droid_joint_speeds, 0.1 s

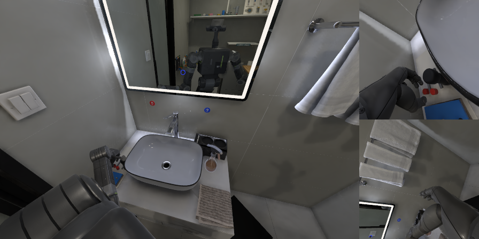R joints -6 32 45 120 93 -70 74, 385 -363 1126, 41 91 9, 85 -35 -39, 96, tips 15 -12 123, 21 106 124, 4 106 125, -13 107 122, -28 104 102. L joints 0 11 66 96 9 -71 -34, 190 658 763, -22 18 -96, -80 -59 8, 29, tips 15 -25 124, 24 -69 125, 6 -69 125, -10 -40 66, -21 -39 60. Torso joints 333. Base. Head 35 36. Camera 68 50 1440, 65 47 -60, 58 -82 -1

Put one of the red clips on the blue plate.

[0.00, 0.01, 0.00, 0.00, 0.00, 0.00, 0.01, 0.00, 0.000, 0.000, 0.000, 0.000, 0.000, 0.000, 0.000, 0.000, 0.000, 0.000, 0.000, 0.000, 0.000, 0.000, 0.000, -0.01, -0.04, 0.00, 0.00, -0.02, 0.08, 0.01, 0.69, 0.000, 0.000, 0.000, 0.000, 0.000, 0.000, 0.000, 0.000, 0.000, 0.000, 0.000, 0.000, 0.000, 0.000, 0.000, 0.000, 0.000, 0.000, 0.00, 0.00, 0.00]
